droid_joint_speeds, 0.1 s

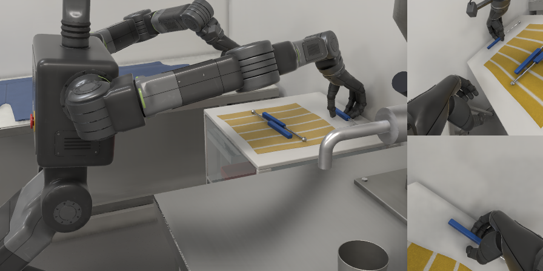R joints 111 10 -111 49 -89 56 -136, 728 -77 232, -6 7 -100, 100 -1 -6, 29, tips 15 24 124, 21 69 125, 4 68 125, -13 68 122, -28 68 109. L joints 103 46 -76 117 66 -88 64, 507 146 288, -1 0 -100, -100 9 1, 40, tips 15 -20 124, 21 -74 126, 4 -74 125, -12 -75 122, -28 -77 109. Torso joints 187. Base. Camera -33 -1168 749, 29 87 -41, 94 -33 -3

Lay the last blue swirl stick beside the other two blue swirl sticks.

[0.01, 0.03, -0.02, 0.10, -0.05, -0.06, 0.10, 0.78, 0.000, 0.012, 0.000, 0.000, -0.012, 0.001, 0.000, -0.013, 0.000, 0.000, -0.021, 0.000, -0.001, -0.016, 0.000, 0.00, 0.00, 0.00, 0.00, 0.00, 0.00, 0.00, 0.59, 0.000, 0.000, 0.000, 0.000, 0.000, 0.000, 0.000, 0.000, 0.000, 0.000, 0.000, 0.000, 0.000, 0.000, 0.000, 0.000, 0.000, 0.000, 0.00]
